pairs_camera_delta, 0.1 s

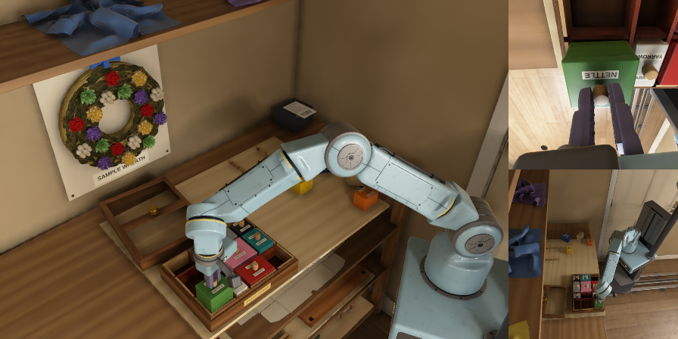R -102 265 1114, 0 79 61, 60 -49 64, 14. Camera 1015, 0 -80 -60

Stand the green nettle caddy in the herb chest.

position x=+0 y=+13 z=+10 grip=-14
